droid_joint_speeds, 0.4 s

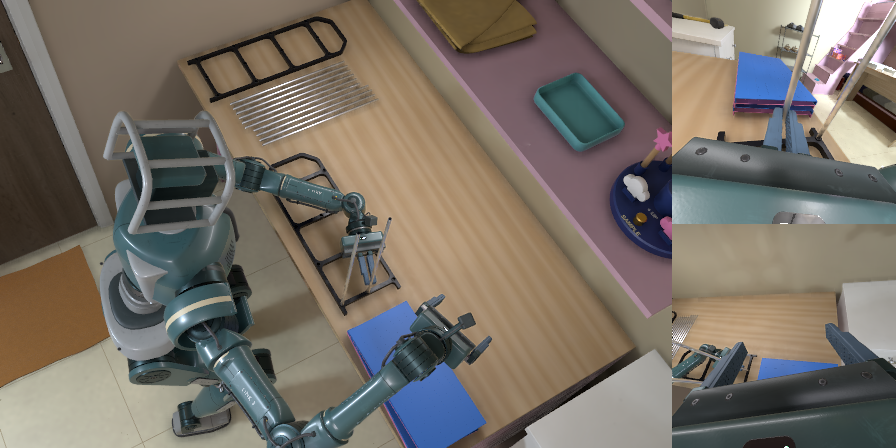R joints 111 75 -69 87 -76 77 -9, 512 -412 447, 74 36 -57, 44 -90 0, 110. L joints 39 7 -45 69 -72 61 -80, 475 -125 69, -12 -98 -16, -99 12 -1, 7. Torso joints 309. Base. Camera 8 -785 1728, 23 44 -87, 94 -32 8

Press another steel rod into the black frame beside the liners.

[0.00, 0.00, 0.00, 0.00, 0.00, 0.00, 0.00, 0.00, 0.01, 0.01, 0.00, 0.03, 0.00, 0.00, 0.03, 1.00, -0.001, 0.000, 0.000, 0.000]
